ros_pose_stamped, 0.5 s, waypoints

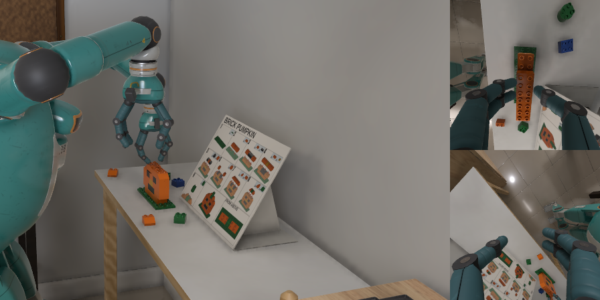R 338 -307 326, 1 1 -100, -92 39 -1, 56, tips 0 -37 146, 12 36 147, -12 36 147. L 412 246 129, 2 1 -100, 98 22 2, 27, tips 0 23 145, 12 -21 147, -12 -22 146. Base. Camera 234 -1679 681, 20 94 -26, 98 -19 4
right_pose: {position: {x: 0.3375, y: -0.3073, z: 0.3258}, orientation: {x: -0.554, y: 0.832, z: 0.001, w: 0.006}}
right_gripper: {position: 0.0562}
right_thumb: {thumb_x: 0.0000, thumb_y: -0.0372, thumb_z: 0.1455}
right_index: {index_x: 0.0115, index_y: 0.0361, index_z: 0.1466}
right_middle: {middle_x: -0.0115, middle_y: 0.0361, middle_z: 0.1467}
left_pose: {position: {x: 0.4117, y: 0.2458, z: 0.1287}, orientation: {x: 0.626, y: 0.780, z: 0.009, w: 0.006}}
left_gripper: {position: 0.0273}
left_thumb: {thumb_x: 0.0000, thumb_y: 0.0228, thumb_z: 0.1453}
left_index: {index_x: 0.0115, index_y: -0.0211, index_z: 0.1468}
left_middle: {middle_x: -0.0115, middle_y: -0.0221, middle_z: 0.1464}
base: {forward: 0.0000, left: 0.0000, turn_left: 0.000}

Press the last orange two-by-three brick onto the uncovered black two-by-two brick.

right_pose: {position: {x: 0.3376, y: -0.3073, z: 0.3257}, orientation: {x: -0.554, y: 0.832, z: 0.001, w: 0.006}}
right_thumb: {thumb_x: 0.0000, thumb_y: -0.0375, thumb_z: 0.1456}
right_index: {index_x: 0.0115, index_y: 0.0362, index_z: 0.1465}
right_middle: {middle_x: -0.0115, middle_y: 0.0364, middle_z: 0.1472}
left_pose: {position: {x: 0.4117, y: 0.2457, z: 0.1131}, orientation: {x: 0.626, y: 0.780, z: 0.008, w: 0.005}}
left_gripper: {position: 0.0020}
left_thumb: {thumb_x: 0.0000, thumb_y: 0.0122, thumb_z: 0.1433}
left_index: {index_x: 0.0115, index_y: -0.0122, index_z: 0.1452}
left_middle: {middle_x: -0.0115, middle_y: -0.0137, middle_z: 0.1448}
base: {forward: 0.0001, left: 0.0001, turn_left: 0.000}
